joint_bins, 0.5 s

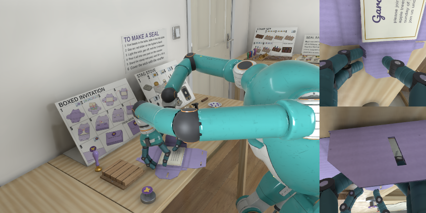R joints 100 81 -84 122 96 -46 -103, 451 -139 26, 7 46 -89, -95 29 8, 24, tips 0 -21 146, 12 21 147, -12 20 147. L joints 117 26 -86 69 103 -89 48, 507 -25 27, -20 9 -98, -93 30 22, 30, tips 0 24 145, 12 -23 147, -12 -23 147. Torso joints 368. Base. Camera 503 808 607, -2 -93 -37, -100 5 -7

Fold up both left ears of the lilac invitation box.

128 128 128 128 128 128 128 54 128 128 128 128 128 127 128 128 128 130 134 126 143 131 131 137 59 128 128 128 128 128 128 128 128 128 128 128 128 128
